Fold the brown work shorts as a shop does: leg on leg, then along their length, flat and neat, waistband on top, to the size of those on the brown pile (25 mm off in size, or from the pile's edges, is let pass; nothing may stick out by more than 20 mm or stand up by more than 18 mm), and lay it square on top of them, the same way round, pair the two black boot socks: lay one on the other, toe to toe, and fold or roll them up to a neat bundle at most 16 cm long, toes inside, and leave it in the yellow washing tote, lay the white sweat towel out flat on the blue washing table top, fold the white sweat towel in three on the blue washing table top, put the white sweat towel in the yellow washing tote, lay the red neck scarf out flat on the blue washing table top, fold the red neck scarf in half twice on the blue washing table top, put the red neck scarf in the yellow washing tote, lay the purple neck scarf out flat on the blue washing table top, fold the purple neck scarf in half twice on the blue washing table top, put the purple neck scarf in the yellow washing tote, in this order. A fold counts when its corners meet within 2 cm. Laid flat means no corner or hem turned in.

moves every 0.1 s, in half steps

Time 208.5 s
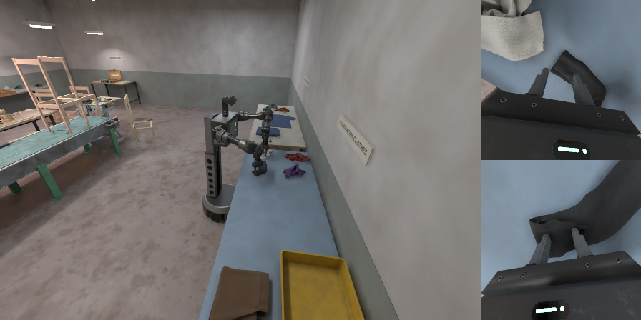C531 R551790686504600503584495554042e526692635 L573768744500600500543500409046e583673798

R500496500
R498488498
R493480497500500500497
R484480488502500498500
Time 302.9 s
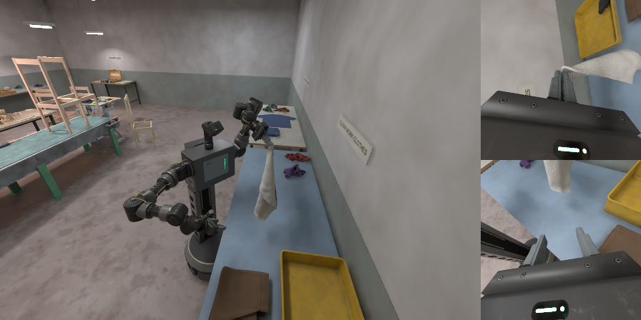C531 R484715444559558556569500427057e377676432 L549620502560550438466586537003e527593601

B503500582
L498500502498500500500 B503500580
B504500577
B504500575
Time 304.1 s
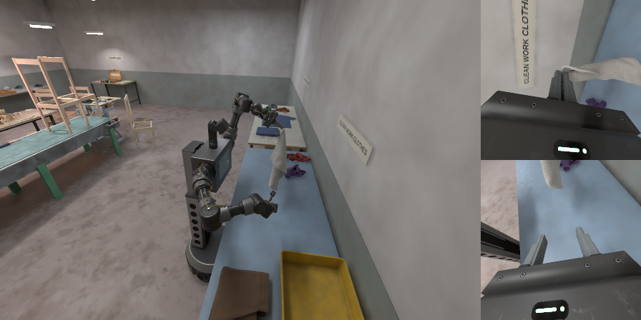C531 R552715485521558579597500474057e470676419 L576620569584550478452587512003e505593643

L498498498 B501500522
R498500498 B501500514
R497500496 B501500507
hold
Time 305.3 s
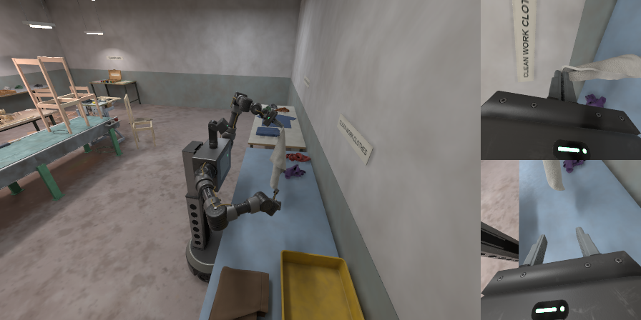C531 R555715489518558580598500478057e478676420 L577620574585550481451587511003e502593645

hold
hold
hold
hold
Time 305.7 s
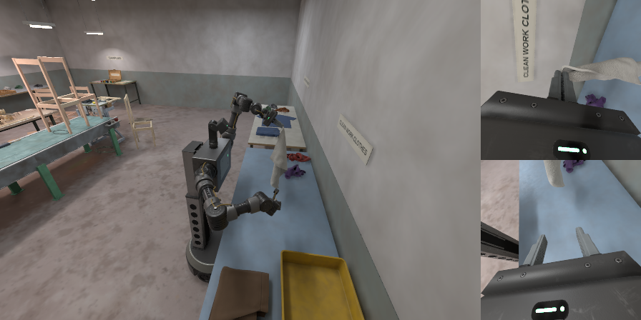C531 R555715489518558580598500478057e478676420 L577620574585550481451587511003e502593645

hold
hold
hold
hold
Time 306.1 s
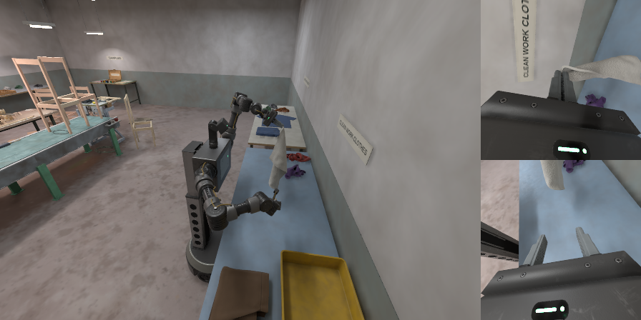C531 R555715489518558580598500478057e478676420 L577620574585550481451587511003e502593645

hold
hold
hold
hold
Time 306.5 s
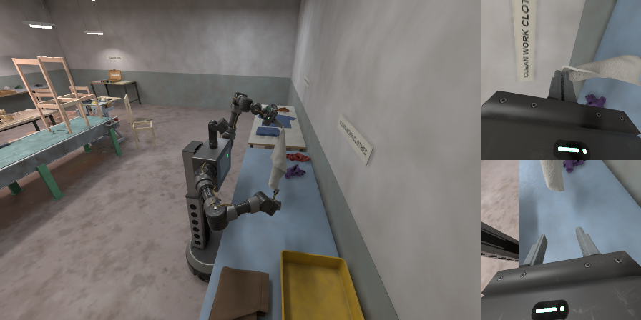C531 R555715489518558580598500478057e478676420 L577620574585550481451587511003e502593645

hold
hold
hold
hold
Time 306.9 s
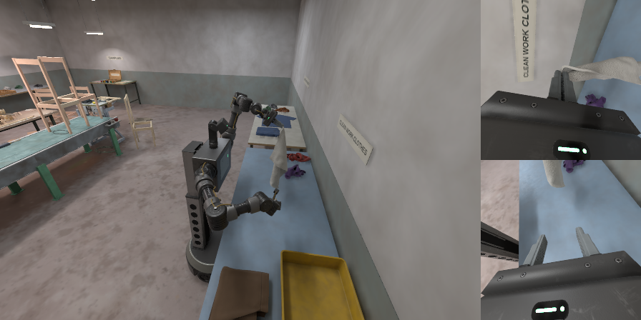C531 R555715489518558580598500478057e478676420 L577620574585550481451587511003e502593645

hold
hold
hold
hold
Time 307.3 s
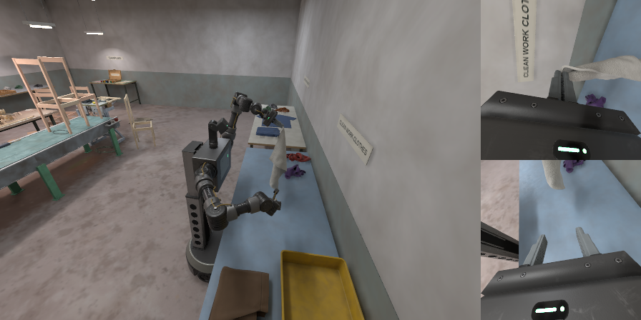C531 R555715489518558580598500478057e478676420 L577620574585550481451587511003e502593645

hold
hold
hold
hold
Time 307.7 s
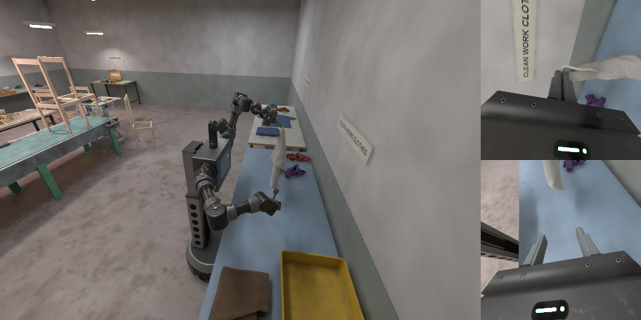C531 R555715489518558580598500478057e478676420 L577620574585550481451587511003e502593645

hold
hold
hold
hold
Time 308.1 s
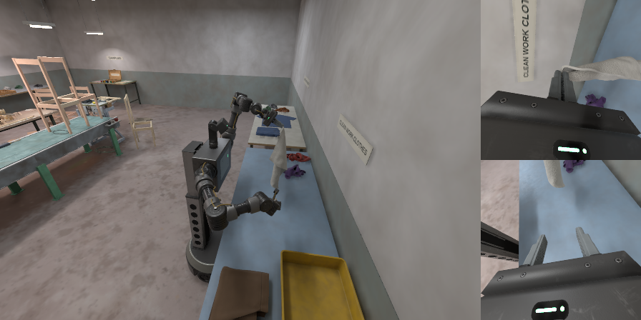C531 R555715489518558580598500478057e478676420 L577620574585550481451587511003e502593645

hold
hold
L500500500498498500500
L500500500496498501500
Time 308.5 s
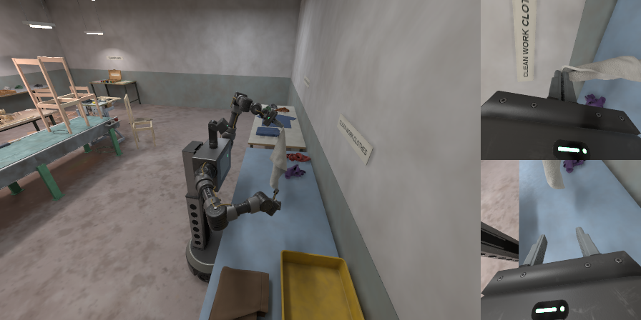C531 R555715489518558580598500478057e478676420 L577620574585550481451587510003e502593645

L502500502494496503500
L502500502491494506500
L504500501487490506500
L506502501485488506500
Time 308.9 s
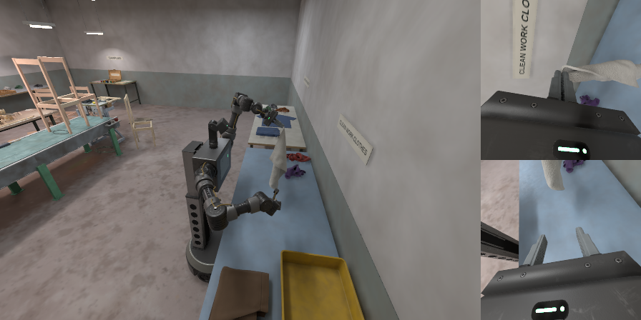C531 R555715489518558580598500478057e478676420 L577620574584552482448585501003e503593645

L511504502481486509500
L511504502480484511500
L512504502480484511500
L512504502479484509500
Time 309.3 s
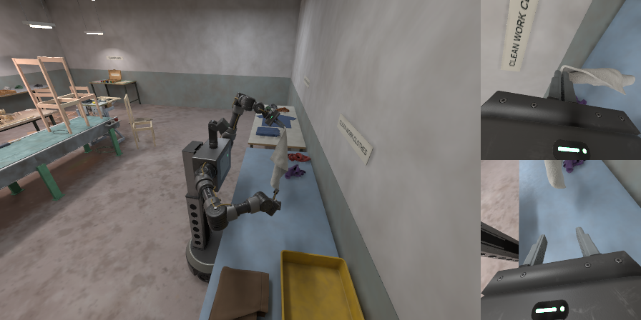C531 R555715489518558580598500478057e478676420 L580621574581556484442580483003e505593643

L514504502479484509500
L514506502478484512500
L514506502478482512500
L517508503477482510500
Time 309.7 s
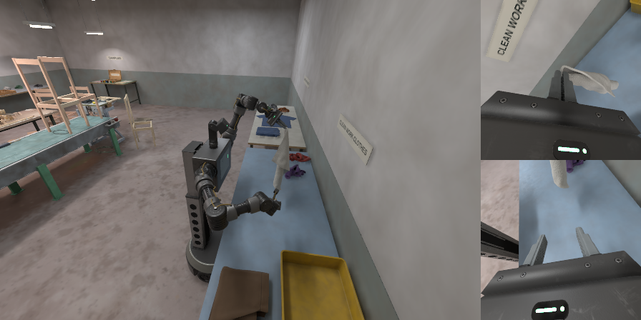C531 R555715489518558580598500478057e478676420 L583622575579560484439571464003e509595642

L516508501479484509500
L516506501479484509500
L516508501480484511500
L518508501478484512500e505502495
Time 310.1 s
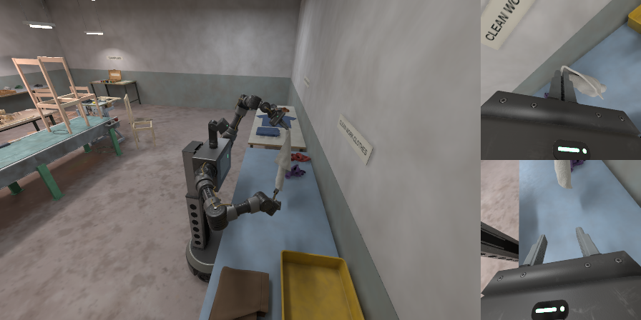C531 R555715489518558580598500478057e478676420 L587624575576563484439559447003e512596641

L519510503479482509500e499498494
L521510503479482509500e505502491
L522512500482482511500
L527514502482482511500
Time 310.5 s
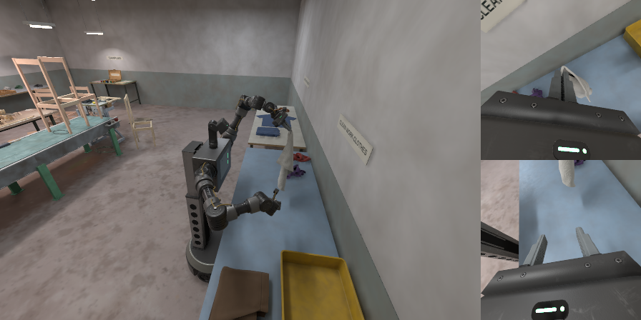C531 R555715489518558580598500478057e478677420 L591627575573567485443546432003e514597639

L531520501482480511500
L531522503482480511500
L531524503482480511500
L529524502482480511500
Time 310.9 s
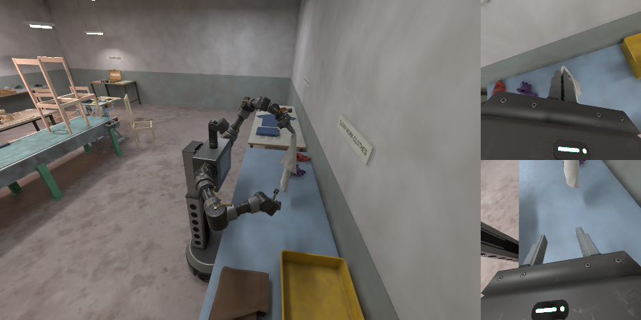C531 R555715489518558580598500478057e478676420 L598631575569571486451532419003e519599636

L527526502482480511500e521510493
L525530502483482511500e514506496
L521534503485484508500e516508499
L516538501487488508500
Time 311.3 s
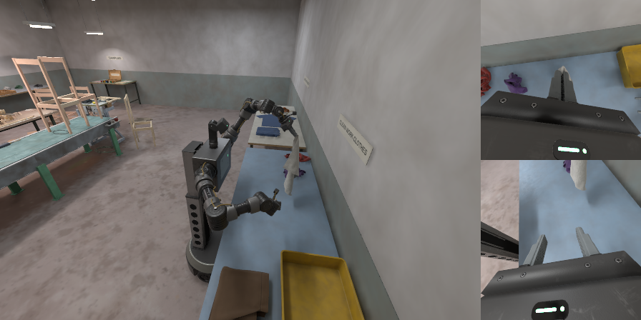C531 R555715489518558580598500478057e478676420 L603638575566574486460519411003e523601635

L514544502493492507500
L513550504497494507500
L511552502499496506500
L508550501499498506500
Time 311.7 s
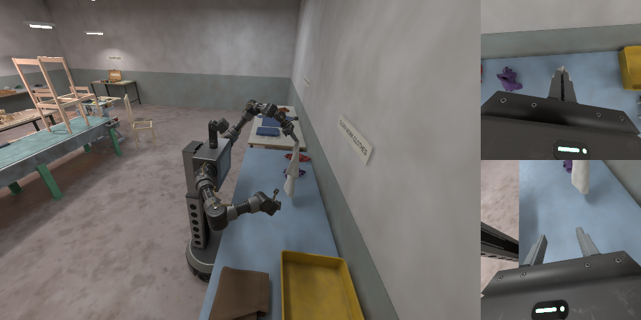C531 R555715489518558580598500478057e478676420 L605648576562577487462515409003e529605636

L506546501499498504500
L504542501498498502500
L502534502498498502500
L502526500498498502500
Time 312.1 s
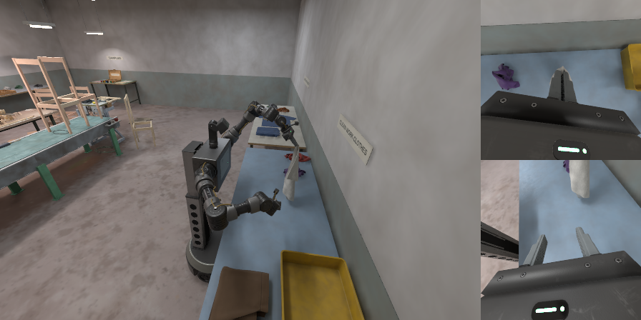C531 R555715489518558580598500478057e478676420 L606657576561578487463513408003e533608638

L500516500498500502500
L500510500
hold
hold
